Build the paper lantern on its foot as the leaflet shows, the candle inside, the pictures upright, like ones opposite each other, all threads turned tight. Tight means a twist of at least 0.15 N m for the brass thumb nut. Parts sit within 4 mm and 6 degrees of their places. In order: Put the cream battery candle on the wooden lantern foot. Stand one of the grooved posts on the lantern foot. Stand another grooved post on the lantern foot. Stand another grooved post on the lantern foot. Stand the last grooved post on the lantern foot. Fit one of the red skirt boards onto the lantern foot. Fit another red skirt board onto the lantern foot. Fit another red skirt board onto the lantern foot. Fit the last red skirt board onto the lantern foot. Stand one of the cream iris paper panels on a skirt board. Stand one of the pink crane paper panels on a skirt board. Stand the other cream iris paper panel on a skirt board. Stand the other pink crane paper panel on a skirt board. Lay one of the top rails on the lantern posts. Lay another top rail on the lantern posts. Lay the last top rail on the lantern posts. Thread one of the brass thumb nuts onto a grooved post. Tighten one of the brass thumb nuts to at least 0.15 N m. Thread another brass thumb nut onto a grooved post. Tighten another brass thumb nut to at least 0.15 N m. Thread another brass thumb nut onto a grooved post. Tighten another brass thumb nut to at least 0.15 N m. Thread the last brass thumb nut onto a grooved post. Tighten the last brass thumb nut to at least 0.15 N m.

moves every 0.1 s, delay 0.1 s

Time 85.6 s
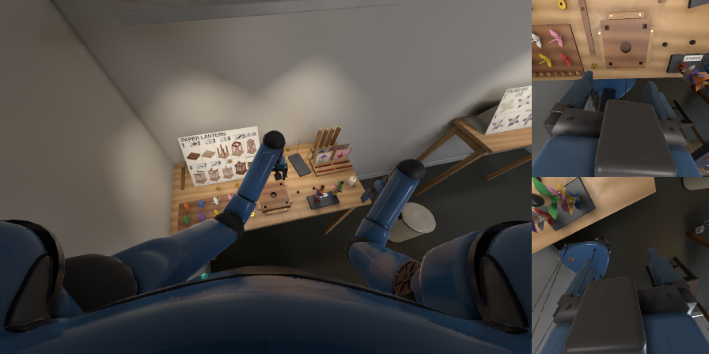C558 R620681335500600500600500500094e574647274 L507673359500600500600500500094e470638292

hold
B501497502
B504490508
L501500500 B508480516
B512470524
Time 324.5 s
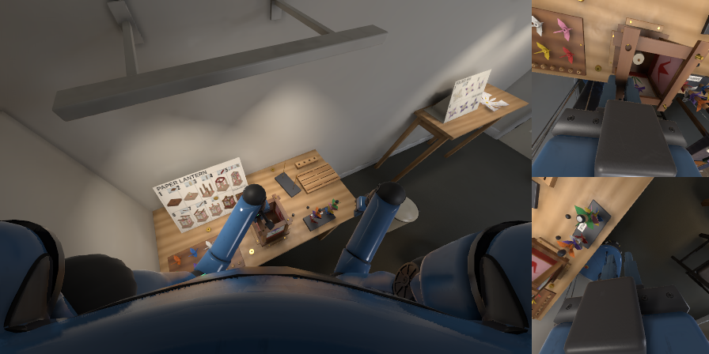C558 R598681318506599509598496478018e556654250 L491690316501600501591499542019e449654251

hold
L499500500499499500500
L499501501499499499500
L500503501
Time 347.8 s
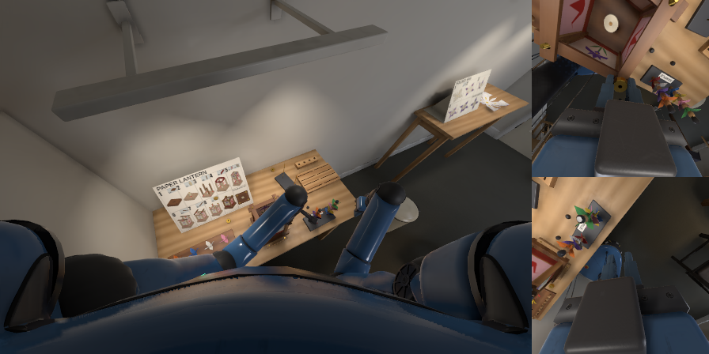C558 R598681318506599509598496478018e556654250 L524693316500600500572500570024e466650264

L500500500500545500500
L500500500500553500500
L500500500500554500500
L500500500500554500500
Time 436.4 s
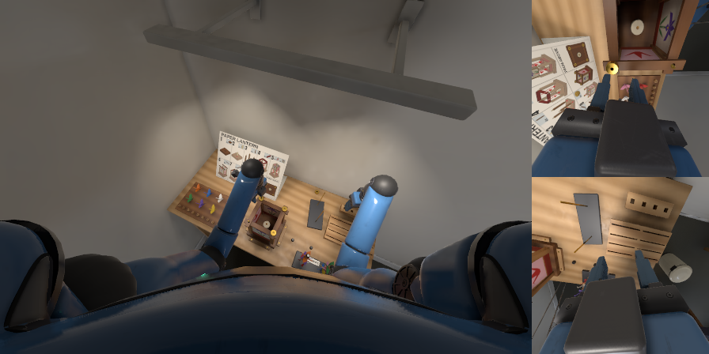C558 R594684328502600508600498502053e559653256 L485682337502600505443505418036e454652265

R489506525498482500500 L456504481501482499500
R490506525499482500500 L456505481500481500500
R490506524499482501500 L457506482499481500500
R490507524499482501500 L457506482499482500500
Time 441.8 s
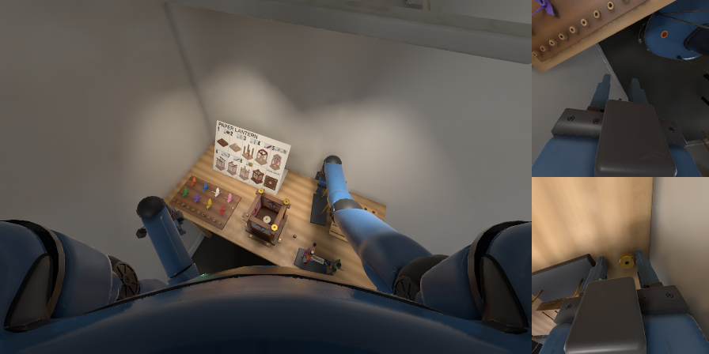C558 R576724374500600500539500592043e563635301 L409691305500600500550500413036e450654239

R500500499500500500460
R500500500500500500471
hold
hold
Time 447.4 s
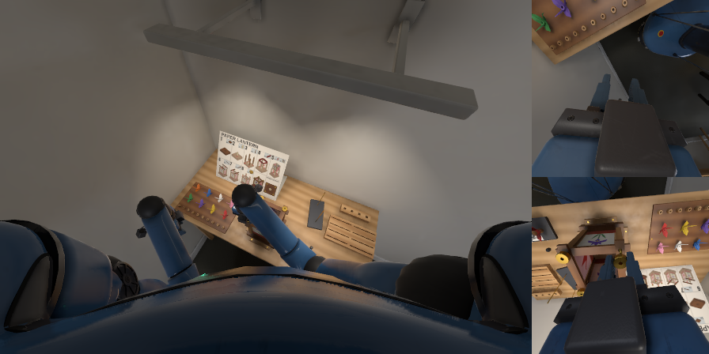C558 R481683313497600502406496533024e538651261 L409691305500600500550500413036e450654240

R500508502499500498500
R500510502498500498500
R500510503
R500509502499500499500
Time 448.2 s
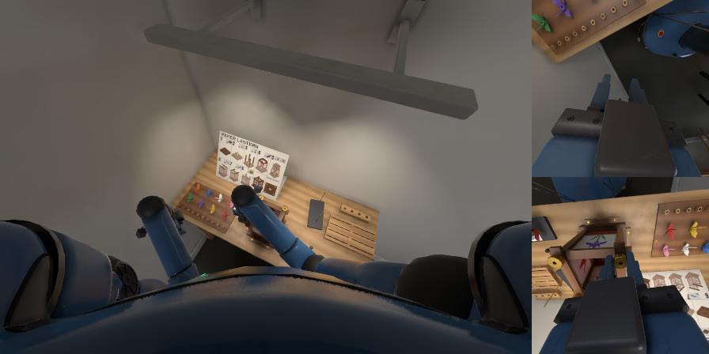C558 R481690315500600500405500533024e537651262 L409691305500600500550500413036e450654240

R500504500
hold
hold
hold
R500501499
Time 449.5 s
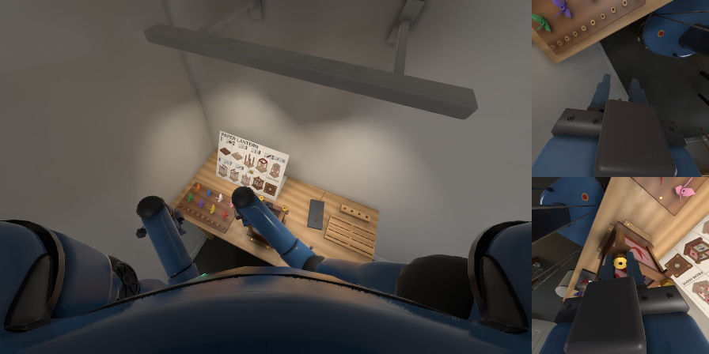C558 R481692314500600500492500600024e538651261 L409691305500600500550500413036e450654240

R500500501500554500500
R500500501501554500500
R500500501501553500500
R500500501501553500500
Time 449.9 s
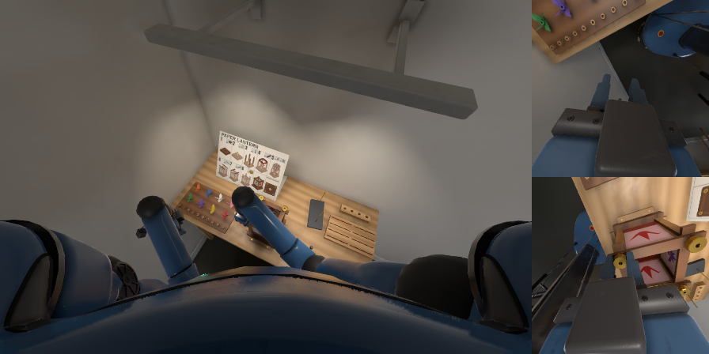C558 R481692315500600500567500574024e538651261 L409691305500600500550500413036e450654240

R500500501501554500500
R500500501501554500500
R500500501500554500500
R500500501500553500500
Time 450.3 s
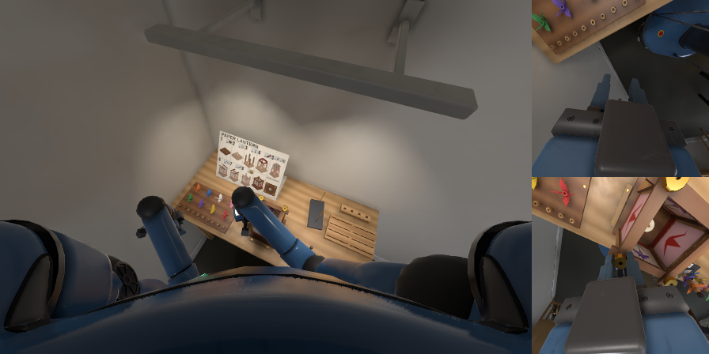C558 R481692315500600500600500502024e537651261 L409691305500600500550500413036e450654240

R501500501501553499500
R501500501501554499500
R501500501500554500500
R501499501500554500500
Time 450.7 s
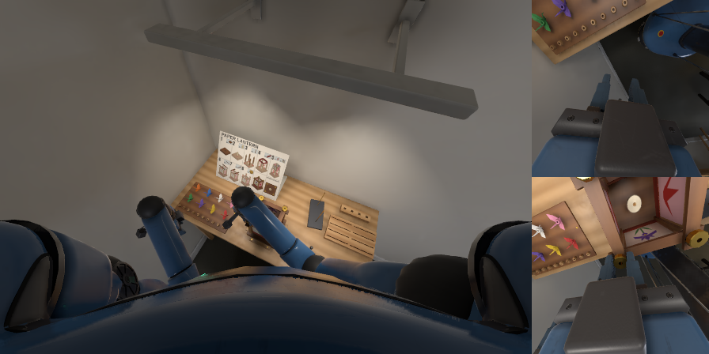C558 R481692315500600500570500428024e538651261 L409691305500600500550500413036e450654240

R501499501501554499500
R501500500501553499500
R501500500501553500500
R501499500500554500500
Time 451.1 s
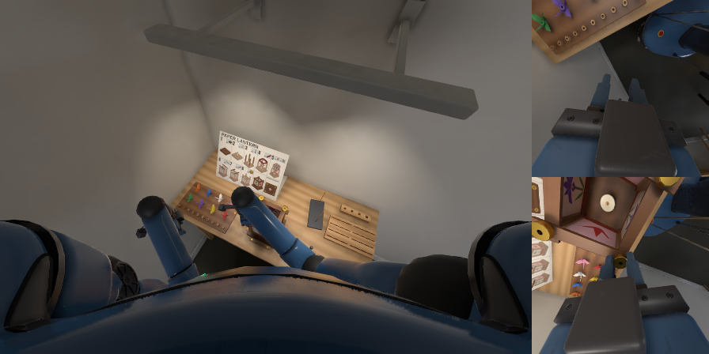C558 R481692315500600500495500400024e538651261 L409691305500600500550500413036e450654240

R501500501500550500510
R500500500500531499500
hold
hold
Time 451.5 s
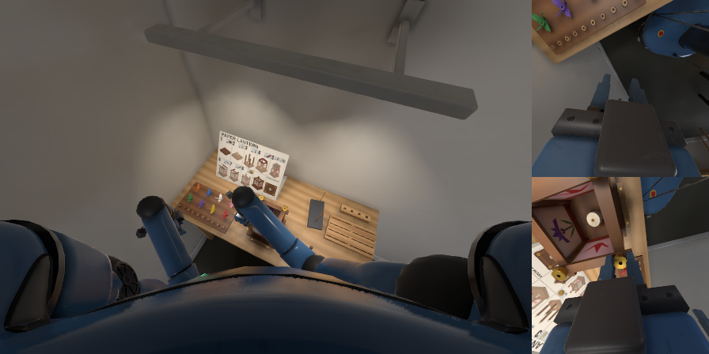C558 R481692315500600500449500414024e537651261 L409691305500600500550500413036e450654240

R501499500501500500500
hold
R500500500500500500500
hold
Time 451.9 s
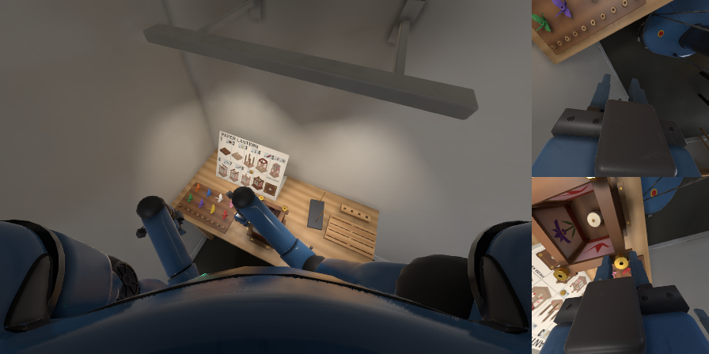C558 R481692315500600500449500414034e537651261 L409691305500600500550500413036e450654240

hold
R500500500500478500500
R500500500500456500500
R500499500500449500500
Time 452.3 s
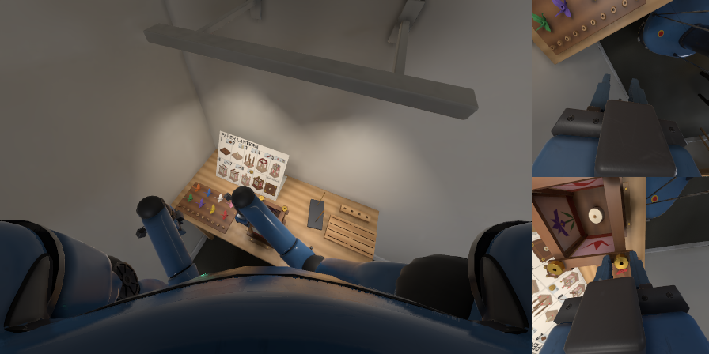C558 R481692315500600500479500402034e537651261 L409691305500600500550500413036e450654240

R500499499500449500500
R500500499499449500500
R500500500499449500500
R500500501500449500500
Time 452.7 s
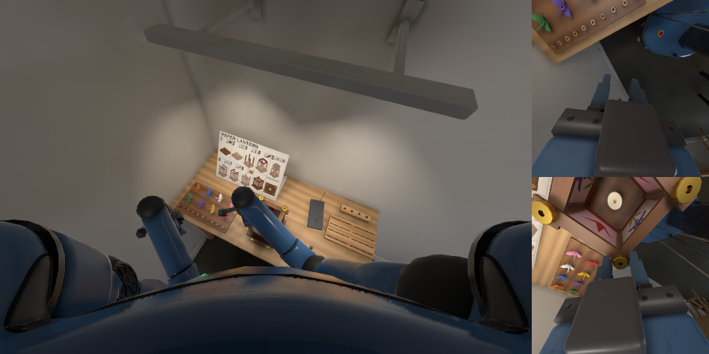C558 R481692315500600500554500416034e537651261 L409691305500600500550500413036e450654240

R500500500500449500500
R500500499500449500500
R500499500500448500500
R500499500500448500500
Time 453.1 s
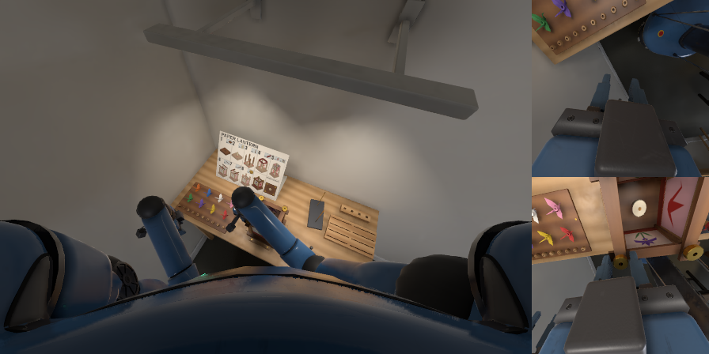C558 R481692315500600500598500480034e537651261 L409691305500600500550500413036e450654240

R500500500499449500500
R500500500499449500500
R500500500500449500500
R500500500500449500500
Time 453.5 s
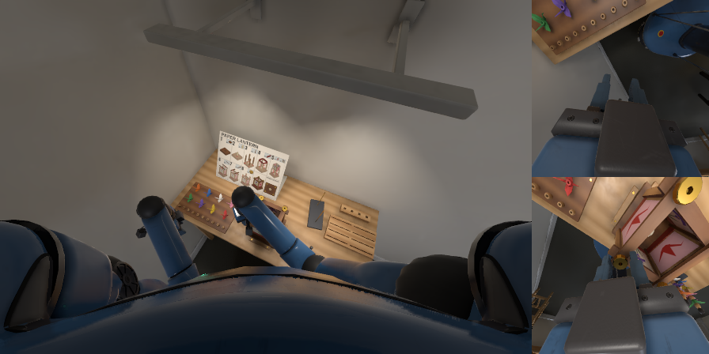C558 R481692315500600500584500554034e537651261 L409691305500600500550500413036e450654240

R500500500500449500500
R500499500500449500500
R500499500500448500500
R500500500500449500500
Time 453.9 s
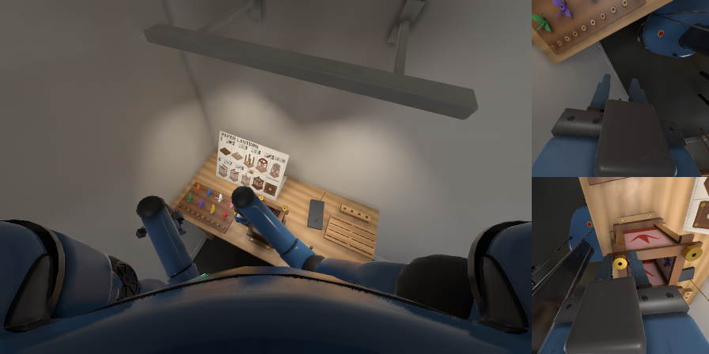C558 R481692315500600500520500598034e537651261 L409691305500600500550500413036e450654240

R500500500500449500500
R501500499500449500500
R500500499500449500500
R500500500500449500500
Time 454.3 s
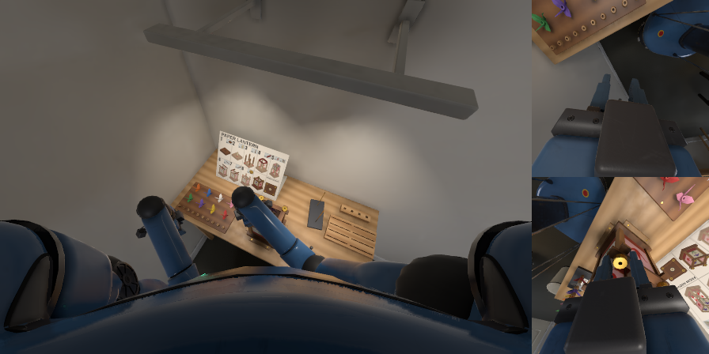C558 R481692315500600500446500584034e537651261 L409691305500600500550500413036e450654240

R500499500500448500500
R500499500500449500500
R500500500500449500500
R500500500500449500500
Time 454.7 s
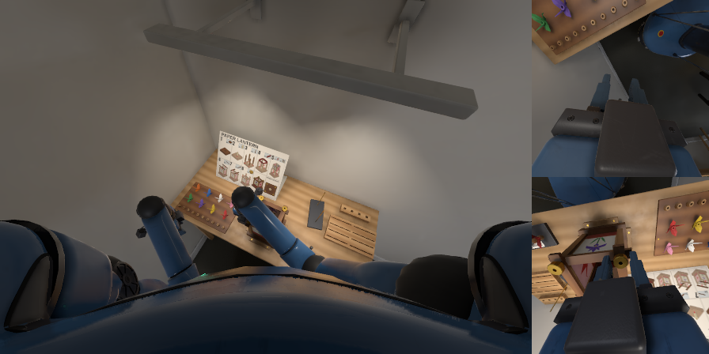C558 R481692315500600500402500521034e537651261 L409691305500600500550500413036e450654240

R500500500500452500500
R500500500500470500500
R500500500500490500500
hold
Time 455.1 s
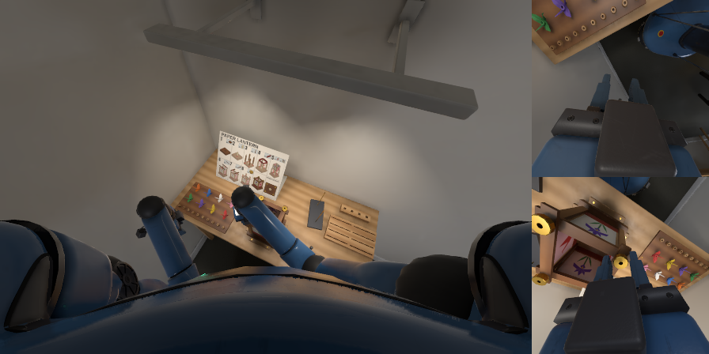C558 R481692315500600500403500475034e537651261 L409691305500600500550500413036e450654240

R500500500500500500467
hold
hold
hold
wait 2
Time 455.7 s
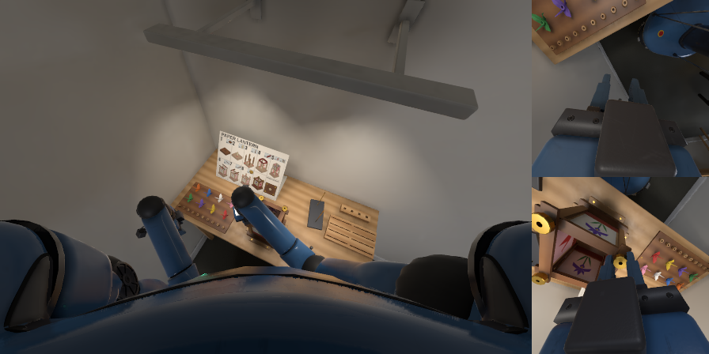C558 R481692315500600500403500475024e537651261 L409691305500600500550500413036e450654240

hold
hold
R500499500500522500500
R500499500500544500500
R500499500500551500500
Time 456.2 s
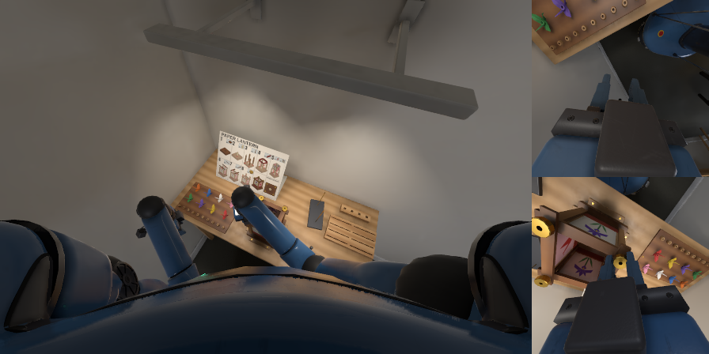C558 R481692315500600500400500498024e537651261 L409691305500600500550500413036e450654240

R500499500500551500500
R500499500500551500500
R500499500501551500500
R500499500501551500500
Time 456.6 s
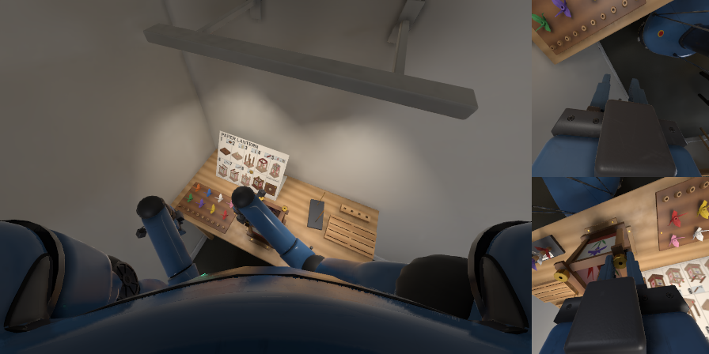C558 R481692315500600500428501569024e537651261 L409691305500600500550500413036e450654240

R500499500500552500500
R500499500500552500500
R500499500501551500500
R500499500501551500500
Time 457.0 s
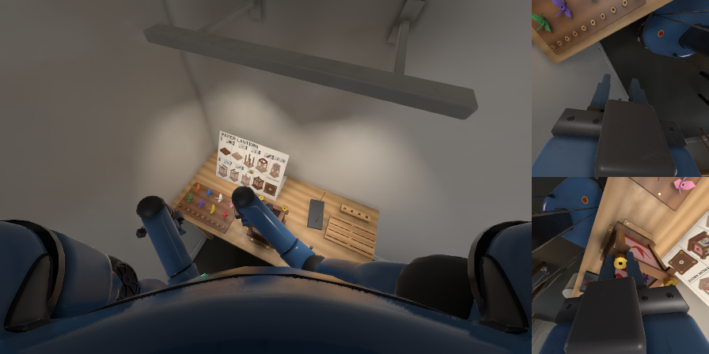C558 R481692315500600500498500600024e537651261 L409691305500600500550500413036e450654240

R499499500501551500500
R500499501501552500500
R500499501501552500500
R500499501501551500500
